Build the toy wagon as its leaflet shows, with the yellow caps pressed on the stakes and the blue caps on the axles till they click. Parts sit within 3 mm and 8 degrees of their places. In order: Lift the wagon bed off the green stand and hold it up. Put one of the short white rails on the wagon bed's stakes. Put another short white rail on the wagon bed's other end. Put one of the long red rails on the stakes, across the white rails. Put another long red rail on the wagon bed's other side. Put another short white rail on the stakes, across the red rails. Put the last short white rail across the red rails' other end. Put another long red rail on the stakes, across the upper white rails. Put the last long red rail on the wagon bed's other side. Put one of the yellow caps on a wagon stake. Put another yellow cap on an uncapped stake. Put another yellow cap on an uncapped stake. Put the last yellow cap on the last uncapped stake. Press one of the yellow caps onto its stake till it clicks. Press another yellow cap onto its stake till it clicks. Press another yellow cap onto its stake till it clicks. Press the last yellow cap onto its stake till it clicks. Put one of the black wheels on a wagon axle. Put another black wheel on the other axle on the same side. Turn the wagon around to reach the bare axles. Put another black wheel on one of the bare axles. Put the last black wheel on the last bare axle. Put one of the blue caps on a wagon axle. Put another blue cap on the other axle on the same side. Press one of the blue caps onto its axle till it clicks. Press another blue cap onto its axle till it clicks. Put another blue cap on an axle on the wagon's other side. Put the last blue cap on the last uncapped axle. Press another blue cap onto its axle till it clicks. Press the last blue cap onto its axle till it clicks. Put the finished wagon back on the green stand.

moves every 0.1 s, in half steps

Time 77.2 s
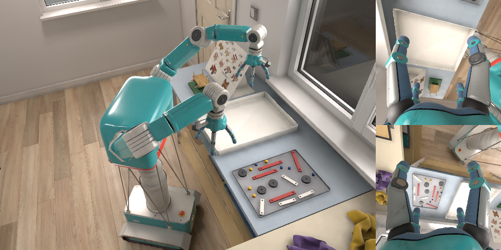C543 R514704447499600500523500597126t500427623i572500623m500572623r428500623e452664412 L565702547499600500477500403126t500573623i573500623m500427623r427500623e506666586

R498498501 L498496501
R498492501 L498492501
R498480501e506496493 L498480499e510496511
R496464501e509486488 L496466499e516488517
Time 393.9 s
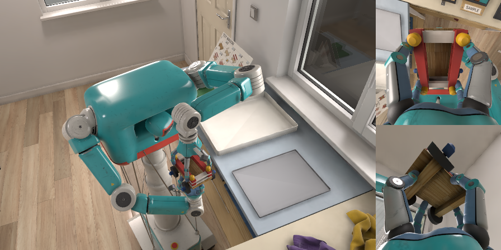C543 R490711413500400501554499416093t500447623i539500623m500553623r458500624e422739410 L490698413501600497478498402112t500563624i562500624m500438624r438500624e544647462

Rm511444479 Li478502502m499521502r523502502 B493504514
Ri449500466m511444479 Li478502502m499521502r523502502 B494504513
Rm511444479 Li478502502m499521502r523502502 B495505511
Ri449500467m511444479 Li478503502m499521502r523502502 B496505509
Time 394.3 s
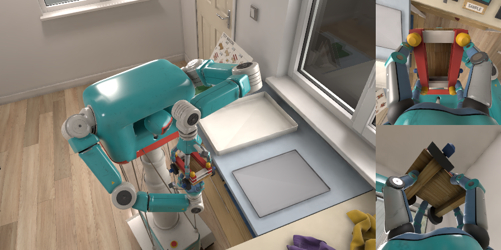C543 R490711416500400501556499417093t500447623i539500623m500553623r458500624e422739412 L490698417501600497480498402112t500563624i562500624m500438624r438500624e542647467

Rm511444479 Li478503502m499521502r523503502 B498505508
Rm511444479 Li478503502m499521502r523503502
Rm511444479 Li478503502m499521502r523503502
Rt500540490m511444479 Li478503502m499521502r523503502 B500506502
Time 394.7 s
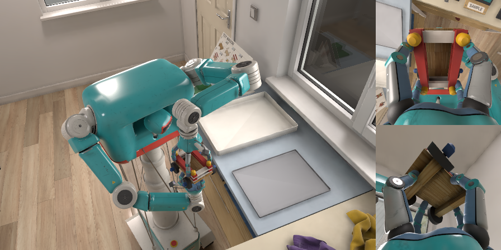C543 R490711417500400501557499418093t500447623i539500623m500553623r458500624e422739412 L490698418501600497481498402112t500563624i562500624m500438624r438500624e542647469

Ri449500466m511444479 Li478503502m499521502r523503502 B499506502
Rm511444479 Li478503502m499521502r523503502 B498506503
Ri449500467m511444479 Li478503502m499521502r523503502 B497506505
Rm511444479 Li478503502m499521502r523503502 B497506507
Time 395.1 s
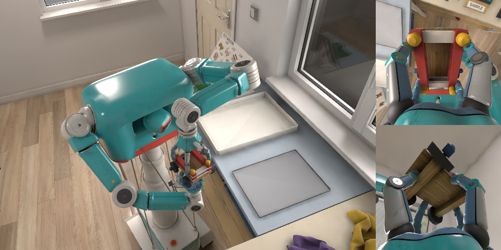C543 R490711418500400501557499418093t500447623i539500623m500553623r458500624e422739413 L489698419501600498481498402112t500563624i562500624m500438624r438500624e541647470

Rm511444479 Li478503501m499521502r523503502 B496506509
Rm511444479 Li478503501m499521502r523503502 B495506509
Rm511444479 Li478503501m499521501r523503501 B494506512
Rm511444479 Li479503502m499521502r523503502 B494506513
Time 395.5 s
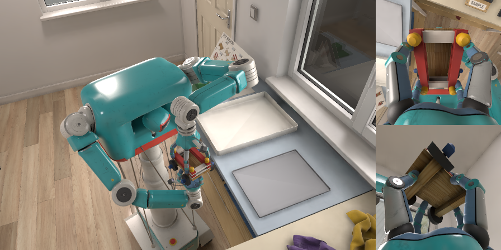C543 R489711421500400501558499418093t500447623i539500623m500553623r458500624e421739415 L488698422501600498483498402112t500563624i562500624m500438624r438500624e540647473

Rm511444479 Li479503502m499521502r523503502 B493506515
Rm511444479 Li479504502m499521502r523504502 B493507516
Rm511444479 Li478504502m499521502r523504502 B492507518
Rm511444479 Li478504502m499521502r523504502 B492507518
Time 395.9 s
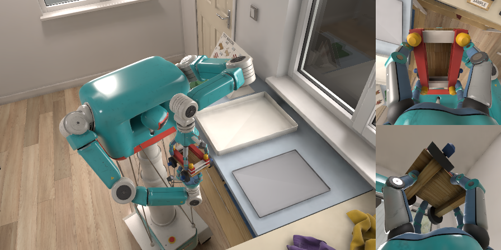C543 R488711425500400501559499419093t500447623i539500623m500553623r458500624e420739418 L487698426501600498484498401112t500563624i562500624m500438624r438500624e538647478

Rm511444479 Li478504502m499521502r523504502 B491507520
R501496502m511444479 L499498503i478504501m499521501r523504501 B491507521
Rm511444479 Li479504501m499521501r523504501 B491507523
Rm511444479 Li479504502m499521502r523504502 B491508522
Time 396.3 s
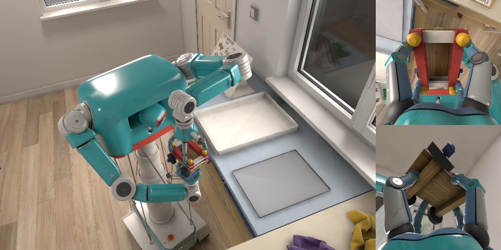C543 R487711430500400501561499421093t500447623i539500623m500553623r458500624e419739421 L486698430502600498487498401112t500563624i562500624m500438624r438500624e536647484

Rm511444479 Li479504502m499521502r523504502 B491508523
Rm511444479 Li479504502m499521502r523504502 B491508524
Rm511444479 L499498503i478504502m499521502r523504502 B491508525
Rm511444479 Li478504502m499521502r523504502 B492509525
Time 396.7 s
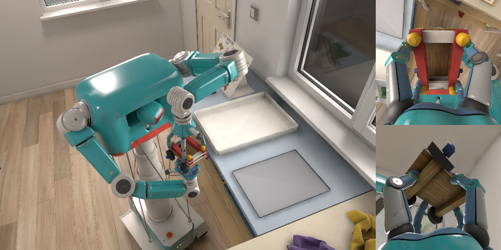C543 R486711435500400501563499423093t500447623i539500623m500553623r458500624e418739425 L485698436502600498489498401112t500563624i562500624m500438624r438500624e533647491

Rm511444479 Li479504502m499521502r523504502 B492509525
Rm511444479 Li479504501m499521502r523504501 B492510523
Rm511444479 Li479504501m499521502r523504501 B493510524
Rm511444479 Li479504501m499521502r523504501 B494510524
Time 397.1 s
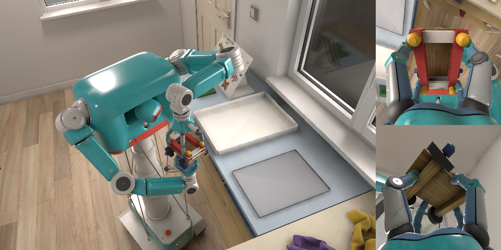C543 R484711440500400501565499424093t500447623i539500623m500553623r458500624e418739428 L484698440502600498492498400112t500563624i562500624m500438624r438500624e530647497

Rm511444479 Li479504502m499521502r523504502 B494510523
Rm511444479 Li479504502m499521502r523504502 B495511522
Rm511444479 Li479504502m499521502r523504502 B495511521
Rm511444479 Li479504502m499521502r523504502 B496511519
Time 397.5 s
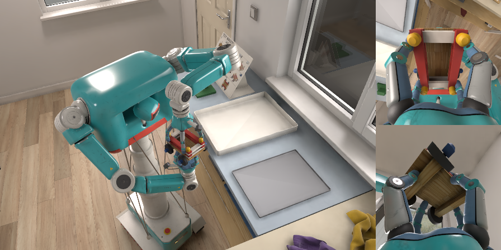C543 R484711444500400501567499426093t500447623i539500623m500553623r458500624e417739430 L483698444502600498495498400112t500563624i562500624m500438624r438500624e528647502

Rm511444479 Li479504502m499521502r523504502 B497512519
R498496501m511444479 L498498501i479504502m499521502r523504502 B498512516
Rm511444479 L496498501i479504502m499520502r523504502 B499512514
Rm511444479 Lt500487502i479504502m499520502r523504502 B499513511
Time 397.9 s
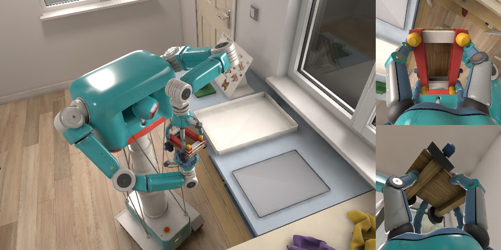C543 R484711447500400500569499428093t500447623i539500623m500553623r458500624e417739431 L483698448502600498498498400112t500563624i562500624m500438624r438500624e526647507

Rm511444479 Li479504502m499520502r523504502 B500513509
Rm511444479 Li479504502m499520502r523504502
Rm511444479r541501482 Li479504501m499520501r523504501 B502514505
Rm511444479r541501482 Li479504501m499520501r523504501 B498514505
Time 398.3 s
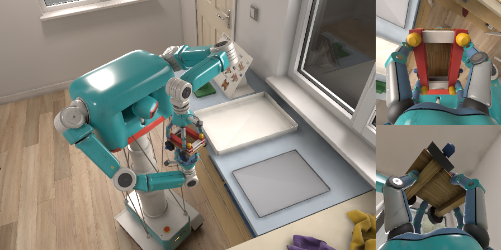C543 R484711448500400500570499429093t500447623i539500623m500553623r458500624e418739431 L484698449502600498499498400112t500563624i562500624m500438624r438500624e526647508

Rm511444479r541501482 Li479504502m499520502r523504502 B489514513
Rm511444479r541501482 Li479505502m499520502r523505502 B477513531
R496492508m511444479r541501482 L494496508i479505502m499520502r523505502 B465510554
R497492509500498500500m511444479r541501482 L497496509i479505501m499520502r523505501 B455509569
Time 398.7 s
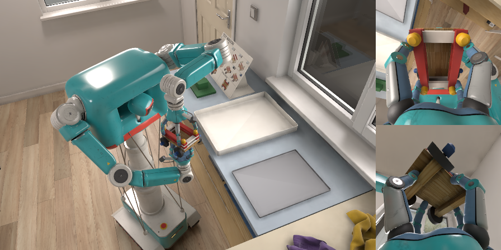C543 R478711457500400500572499430093t500447623i539500623m500553623r458500624e412739439 L478698457502600498501498400112t500563624i562500624m500438624r438500624e519647518

R500494506m511444479r541501482 Li479505501m499520502r523505501 B447508579
Rm511444479r541501482 L499498502i479505502m499520502r523505502 B442508584
Rm511444479r541501482 L498498502i479505502m499520502r523505502 B440509585
Rm511444479r541501482 L500498500500500500500i479505502m499520502r523505502 B441509585
